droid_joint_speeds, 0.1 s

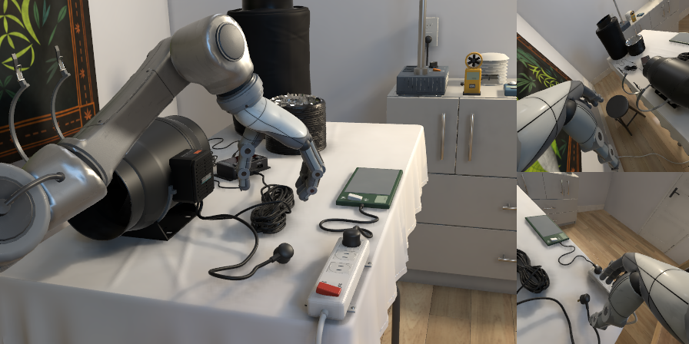R joints 29 42 13 78 17 -90 57, 645 -669 894, 15 22 -96, 39 -91 -15, 69, tips 12 8 134, 25 93 135, 7 93 135, -11 94 132. L joints 104 39 -78 110 70 -86 95, 634 -42 1140, 0 0 -100, -100 0 0, 104, tips 9 10 133, 25 -112 135, 6 -113 135, -11 -113 131. Torso joints 697. Camera -156 -943 1184, 89 33 -31, 33 -94 -5

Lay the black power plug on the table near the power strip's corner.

[-0.01, 0.00, 0.01, 0.03, 0.00, -0.02, 0.00, 0.33, 0.000, 0.000, 0.000, 0.000, 0.000, 0.000, 0.000, 0.000, 0.000, 0.000, 0.000, 0.000, 0.00, 0.00, 0.00, 0.01, 0.00, 0.00, 0.00, 0.00, 0.000, 0.000, 0.000, 0.000, 0.000, 0.000, 0.000, 0.000, 0.000, 0.000, 0.000, 0.000, 0.000]
